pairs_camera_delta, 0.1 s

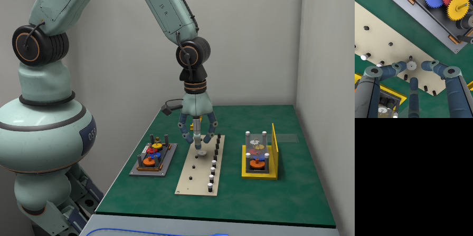R 60 65 940, 7 92 38, 8 -39 92, 33, tips 0 -25 146, 22 13 146, -21 12 147. Base. Camera 475, -8 -92 -38

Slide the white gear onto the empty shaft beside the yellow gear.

position x=+8 y=+10 z=+2 rotation rx=-0.6 ry=-2.4 rz=-1.5 grip=+1 thumb thumb_x=+0 thumb_y=+0 thumb_z=+0 index index_x=+0 index_y=+0 index_z=+0 middle middle_x=+0 middle_y=+0 middle_z=+0 | base forward=+0 left=+0 turn_left=+0.0
